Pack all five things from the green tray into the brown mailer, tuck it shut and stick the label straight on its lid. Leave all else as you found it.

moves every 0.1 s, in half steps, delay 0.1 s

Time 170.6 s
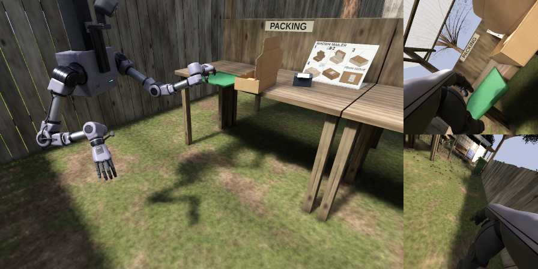C529 R384670471507600498550495413096t515488623i526605624m505606625r484606622l460602603e289644511 L515600641514577562438556445061t515492624i524416625m505416625r489460566l473462559e424613618

hold
hold
hold
hold
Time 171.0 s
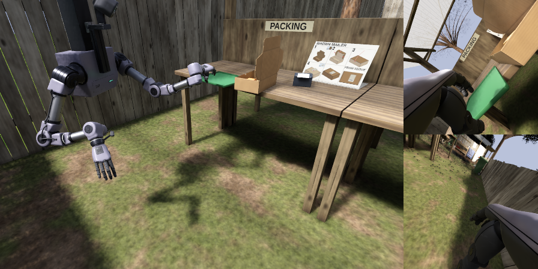C529 R383670471507600498550495413096t515488623i526605624m505606625r484606622l460602603e289644511 L515600641514577562438556445061t515492624i524416625m505416625r489460566l473462559e423613618

hold
L518500503t500498500i500502500m500502500
L540500505t500494500i499506500m500505500
L557498505t499491500i499509500m500508500
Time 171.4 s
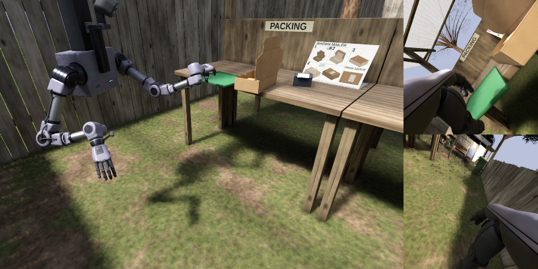C529 R383670471507600498550495413096t515488623i526605624m505606625r484606622l460602603e289644511 L517600642514577562438556445059t516491624i524417625m505417625r489460566l473462559e426609619

L565500505t499490500i499510500m500510500
L566504510t500489500i499511500m500511500
L559510510t500491500i500504500m500504500
L543522510t500497500i500504500m500504500
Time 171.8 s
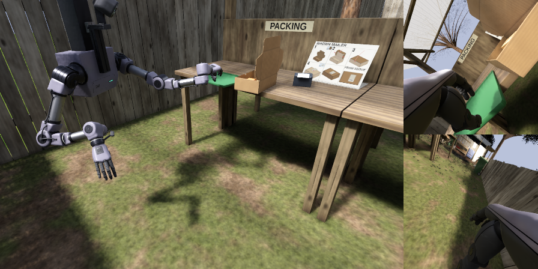C529 R383670471507600498550495413096t515488623i526605624m505606625r484606622l460602603e289644511 L531601643513577563438556445034t515478625i523430625m505429625r489460566l473462559e433593620

L522534510t500497500m500503500
L509544511t500497499i500503500
L504546509t500499500i500501500m500501500
L502538507t500498500i500501500m500501500
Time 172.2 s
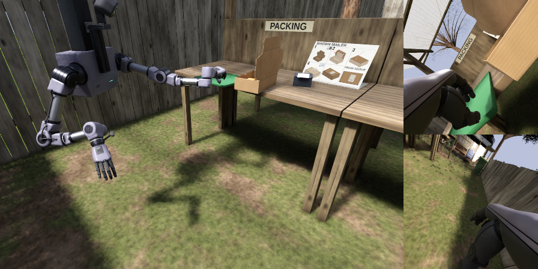C529 R383670471507600498550495413096t515488623i526605624m505606625r484606622l460602603e289644511 L535608645514577563438556445026t515474624i522432625m505432625r489460566l473462559e435591622

L502532507t501492498i500503499m500503499r500500498l500500499
L501518504t500499500i500500501m500501500r500500501l500500501
Lt500502500i500499500r500500501l500500501
Lm500499501r500500501
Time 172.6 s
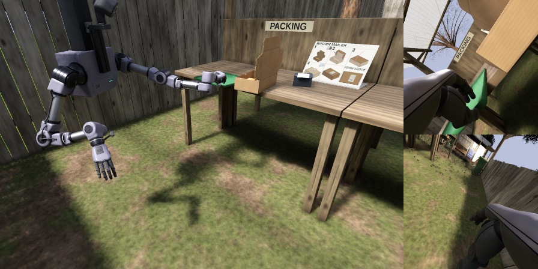C529 R383670471507600498550495413096t515488623i526605624m505606625r484606622l460602603e289644511 L536614646514577562438556445022t515470624i522433626m505434625r489460566l473462560e434592622

hold
Lt500500501i500501500m500501500
L500502500t500496500i500504500m500505500
L500504500m500505500
L500506500t500495500i500504500m500505500
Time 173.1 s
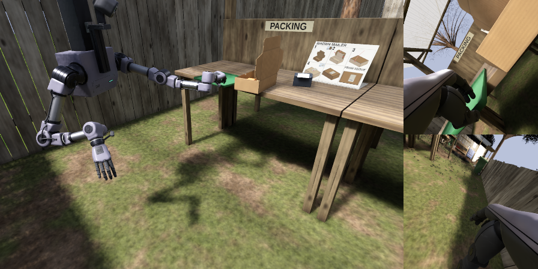C529 R383670471507600498550495413096t515488623i526605624m505606625r484606622l460602603e289644511 L536614646514577562438556445021t515471624i522435625m505436625r489460566l473462560e434592622

L500506500i500504500m500505500
L500506500t500497500i500504500m500505500
L500506500t500496500i500504500m500505500
L500506500t500496500i500504500m500505500
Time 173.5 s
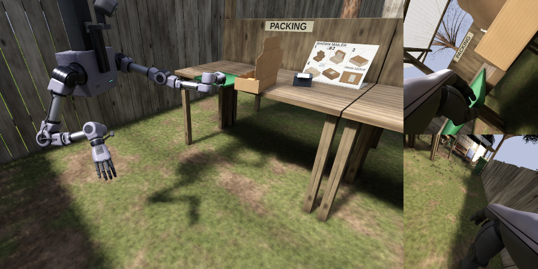C529 R383670471507600498550495413096t515488623i526605624m505606625r484606622l460602603e289644511 L536615646514577562438556445011t515467624i522440625m505442625r489460566l473462560e434592622

Lt500496500i500504500m500505500
L502502501t500502500i500504500m500501500
L501502504t500502500i500505500
L495500519500502500500i500505500
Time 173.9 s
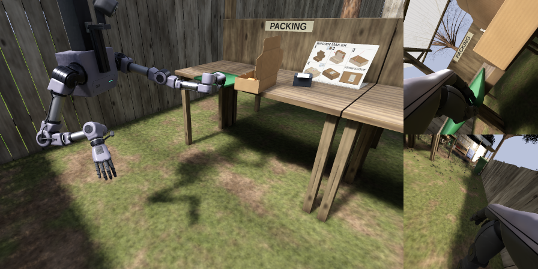C529 R383670471507600498550495413096t515488623i526605624m505606625r484606622l460602603e289644511 L536616646514577562438556445006t515465625i521445625m505445626r489460566l473462560e435592623

L488500538500504500500t500494498i500501499m500504498l500500499
L480500559500506500500t501490498i500501499m500505498r500500498l500500498
L477496570500508500500i500500499r500500497l500500497
L477496577500508500500t501491498i500501499m500505498r500500497
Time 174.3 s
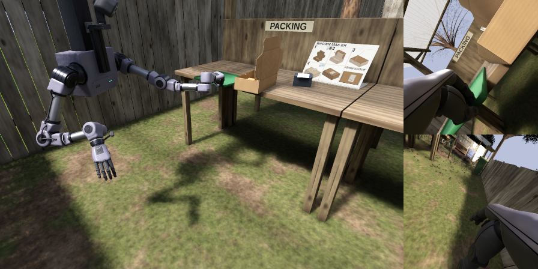C529 R383670471507600498550495413096t515488623i526605624m505606625r484606622l460602603e289644511 L533616655516577561436556447003t515464624i521447625m505446626r489460565l473462559e430608630

L478496575502508501500t501490497i500503499m500507497r500500497l500500498
L478496575502510501500t501489497i500504499m500508497l500499498
L480496573501510498500t501489496m500509496r500499498
L480498575501508498500t501487495i500505498r500499498l500499498
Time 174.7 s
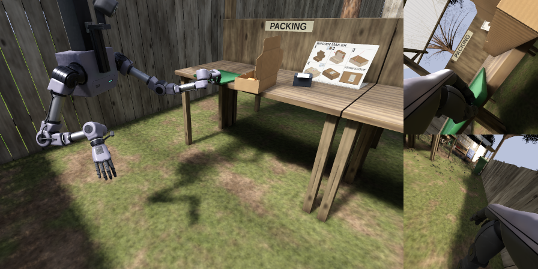C529 R383670471507600498550495413096t515488623i526605624m505606625r484606622l460602603e289644511 L529615672520577560432555452001t515463624i521448625m505446626r489460562l473462556e425619641

L480498575500508500500t502485495i500506498m500509495r500499498
L481498576500508500500
L481498576501510498500t502484495i499507498m500510495r500499498l500500499
L481498576501510498500t502482494i499507497m500511495
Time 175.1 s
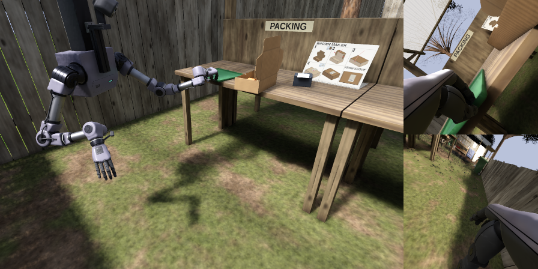C529 R383670471507600498550495413096t515488623i526605624m505606625r484606622l460602603e289644511 L525615688524577559429556456001t515463624i521448625m505447626r488459559l473461554e421624656

L481498576500510500500
L482498574500510500500t503480493i499509496m500512494r500500499l500499498
L484498574500510500500t503479492m500512493
L484498574502510501500
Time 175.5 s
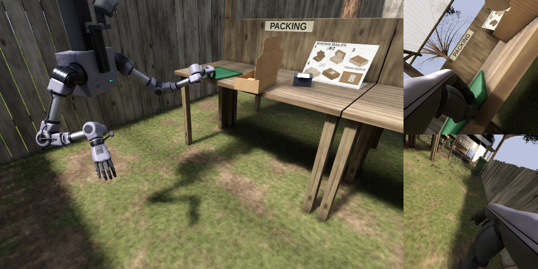C529 R383670471507600498550495413096t515488623i526605624m505606625r484606622l460602603e289644511 L521615704529577556426556462000t515463624i521448625m505447626r488458558l472460552e415626672

L485498577501510498500t503478491i499510495m500513492r500499499
L485500577501512498500
L486498575500512500500
L487498577500512500500
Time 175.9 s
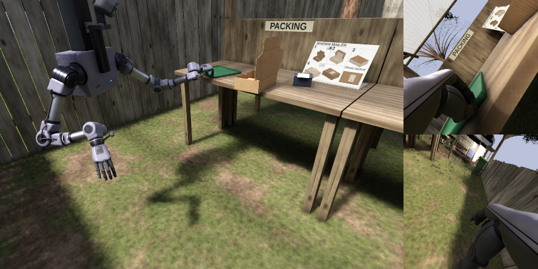C529 R383670471507600498550495413096t515488623i526605624m505606625r484606622l460602603e289644511 L519615720534577554423556469000t515462624i521448625m505447626r488457557l472460552e407622689

L489498578501512498500
L489498578501512498500
L489498578500512500500
L492498576500514500500
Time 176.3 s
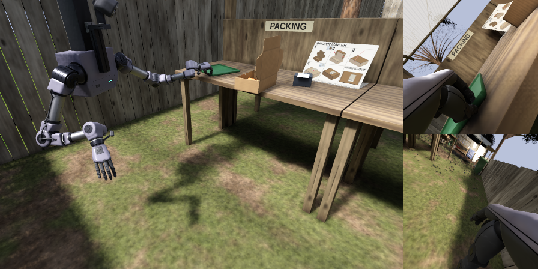C529 R383670471507600498550495413096t515488623i526605624m505606625r484606622l460602603e289644511 L517615737538577551421556475000t515462624i521447625m505448626r488457557l472460552e400614704

L494500577501514498500
L493500579501514498500
L495498579500512500500
L498496576501512498500
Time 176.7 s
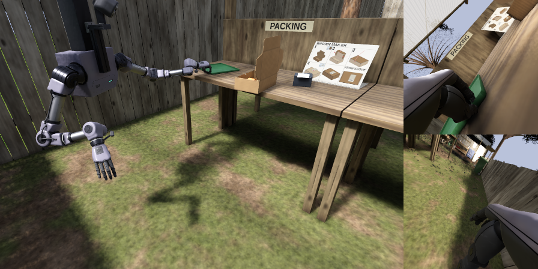C529 R383670471507600498550495413096t515488623i526605624m505606625r484606622l460602603e289644511 L515616754543577547418555484000t515462624i521447625m505448625r488457557l472460552e396606712

L498496576501514498500
L499498579501514498500
L500498577500512500500
L502498561500510500500
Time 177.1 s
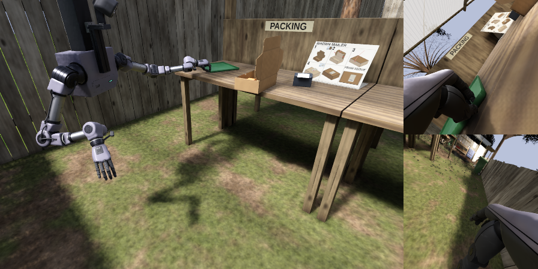C529 R383670471507600498550495413096t515488623i526605624m505606625r484606622l460602603e289644511 L515615770548577542417556491000t515462624i521447625m505448625r488457557l472460552e401600712

L503498542502508499500t502480492i499513495r500500499l500499499
L503500519
hold
hold
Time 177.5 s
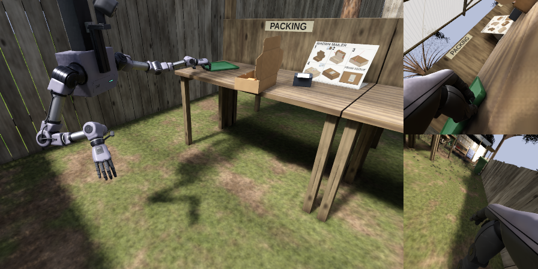C529 R383670471507600498550495413096t515488623i526605624m505606625r484606622l460602603e289644511 L516615778550577540417556495000t515462624i521447625m505448625r488457556l472459551e407596710

hold
hold
hold
L512498493500504500500t503472487i499517492m500515491
L522498487500506500500t504470485i499518491m500516490
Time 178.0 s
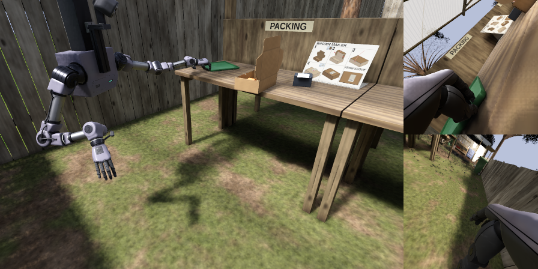C529 R383670471507600498550495413096t515488623i526605624m505606625r484606622l460602603e289644511 L516615777549577540417556496000t515462624i521447625m505448625r488457556l472459551e408595709

L528496483501506498500
L528498481501506498500i498519490
L525500484501506498500
L525500484500506500500
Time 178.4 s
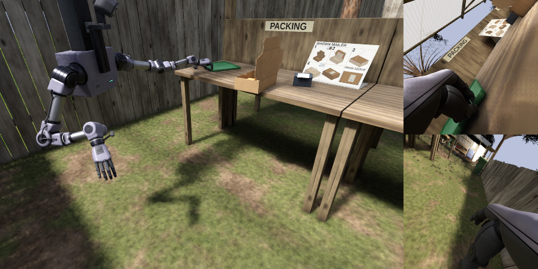C529 R383670471507600498550495413096t515488623i526605624m505606625r484606622l460602603e289644511 L522615774551577538417556499000t516461624i521446625m505448625r488457556l472459551e415590704

L517496490500506500500
L508496494
Lt502472486i498521490
hold
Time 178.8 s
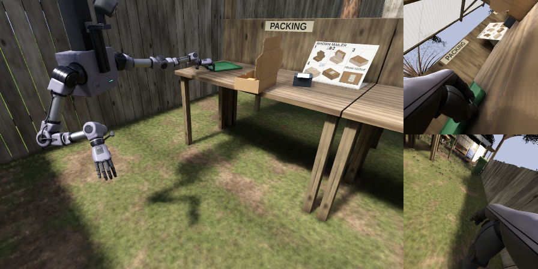C529 R383670471507600498550495413096t515488623i526605624m505606625r484606622l460602603e289644511 L524615772552577536417555501000t516461624i521445625m505449625r488457556l472459551e420584702

hold
hold
Lt501485495i499511496m500508496
Lt501500500i500500501m500501500
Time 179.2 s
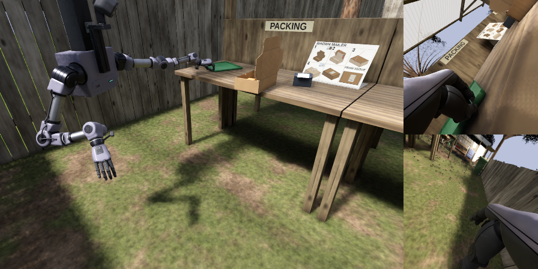C529 R383670471507600498550495413096t515488623i526605624m505606625r484606622l460602603e289644511 L524615772552577536417555501000t516461624i521446625m505448625r488457556l472459551e420584702

Lt500501500i500499500m500499500
hold
Lt499499499i500500499m500499499
Lt500500499i500499499
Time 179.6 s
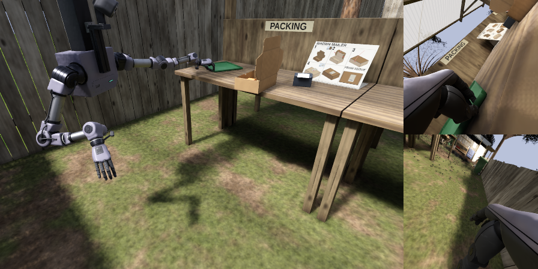C529 R383670471507600498550495413096t515488623i526605624m505606625r484606622l460602603e289644511 L524615772553577536417556502004t516464624i521443626m505447625r488457556l472459551e419584702

Lt500504499i500495499m500495500
Lt499509500i501491499m500489500r500502505l500502504
Lt499510501i501490500m500488501r500503506l501503505
Lt499506501i501494501r500502507l501502506
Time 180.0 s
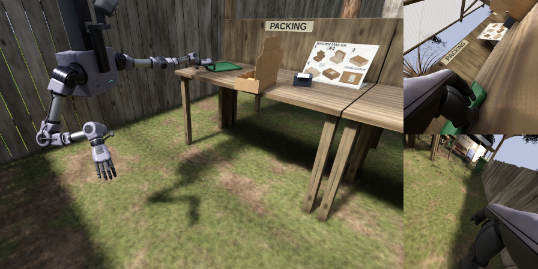C529 R383670471507600498550495413096t515488623i526605624m505606625r484606622l460602603e289644511 L524615772553577536417556502018t516469623i522435625m505437625r489459560l473461554e419584702

Lt499506501r500501505l500501505
Lt499506501i500501500m500499500r500500504
L496490499i500501500
L491464495t499507502
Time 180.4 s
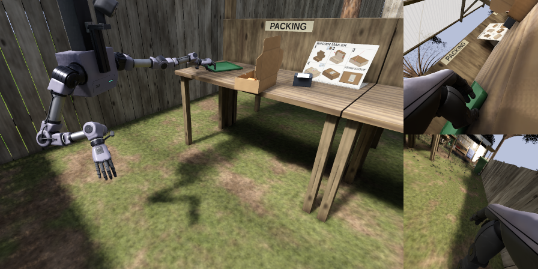C529 R383670471507600498550495413096t515488623i526605624m505606625r484606622l460602603e289644511 L524614772553577536417556502025t515473624i522433625m505434626r489460565l473462559e418586702

L496444476502502501500t500502501
L510436449507506504500t500498500
L527444422515512506500
L544464400523516508500
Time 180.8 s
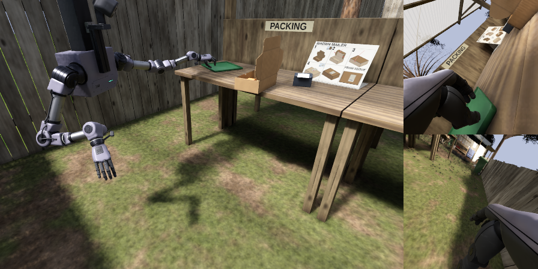C529 R383670472507600498550495413096t515488623i526605624m505606625r484606622l460602603e289644511 L526602762552576538416553509026t515474625i522434626m505434626r489460566l473462559e413594705

L552478386526518509500
L551480381527518507500
L549478383528518505500
L544472383530518504500
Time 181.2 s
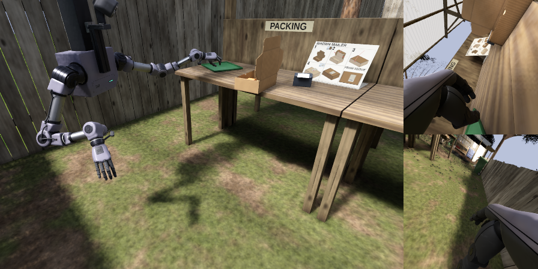C529 R383670471507600498550495413096t515488623i526605624m505606625r484606622l460602603e289644511 L536597737554570547416545530025t515474625i522434626m505434626r489460566l473462559e420599695

L540466382531518502500
L534458383529516500500
L528454383529512500500
L521446385530512498500
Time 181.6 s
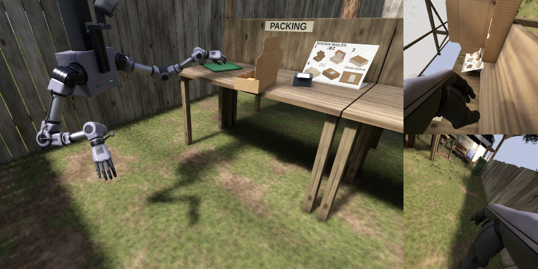C529 R383670471507600498550495413096t515488623i526605624m505606625r484606622l460602603e289644511 L543587712559559555420535548025t515474625i522434626m505434626r489460566l473462559e427603681

L515440390528510497500
L508436394528508495500
L502430395526508495500
L492426398526506495500
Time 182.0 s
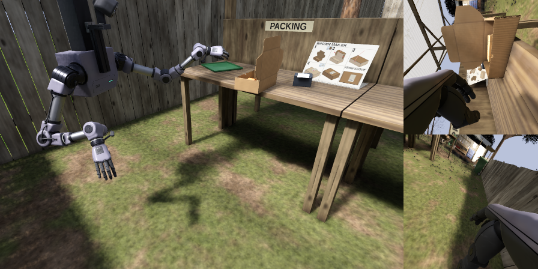C529 R383670471507600498550495413096t515488623i526605624m505606625r484606622l460602603e289644511 L545573689565544562425526560025t515474625i522434626m505434626r489460566l473462559e432603665

L485422403525502492500
L478420407523500490500
L468416411523500490500
L460416419521498491500
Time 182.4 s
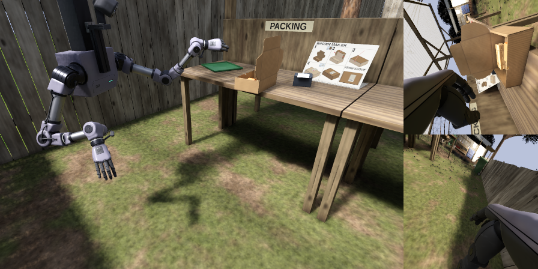C529 R383670471507600498550495413096t515488623i526605624m505606625r484606622l460602603e289644511 L540555669568528568427520565025t515474625i522434626m505434626r489460566l473462559e435601649

L458424433517496492500
L460436448512496493500
L473460468507496496500
L487480486503498497500
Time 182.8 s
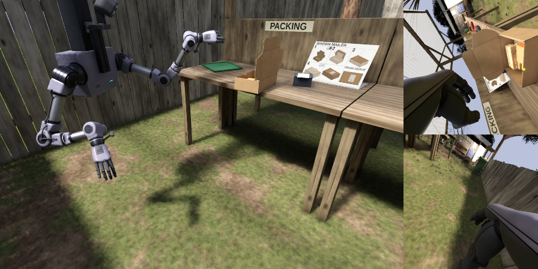C529 R383670471507600498550495413096t515488623i526605624m505606625r484606622l460602603e289644511 L532541657567518572426518565025t515474625i522434626m505434626r489460566l473462559e435598637

hold
hold
hold
B502499500
B509495500
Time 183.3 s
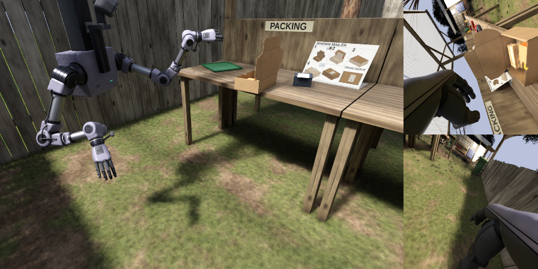C529 R383670471507600498550495413096t515488623i526605624m505606625r484606622l460602603e289644511 L531540657567517572426518565025t515474625i522434626m505434626r489460566l473462559e436598637

B519489501
B530483501
B539478501
B547474502
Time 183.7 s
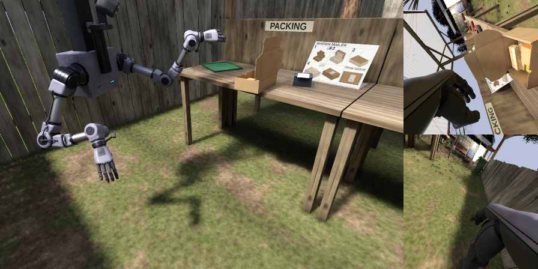C529 R390671464507600498550495413096t515488623i526605624m505606625r484606622l460602603e299644501 L538540650567517572426518565025t515474625i522434626m505434626r489460566l473462559e444598627

B553471502
B556468502
B556468502
B555469503
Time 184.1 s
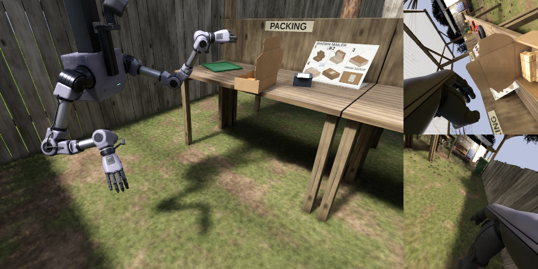C529 R410670445507600498550495414096t515488623i526605624m505606625r484606622l460602603e318644481 L556540631567517572426518564025t515474625i522434626m505434626r489460566l473462559e463598608

B553470502
B547473502
B541477501
B533482501
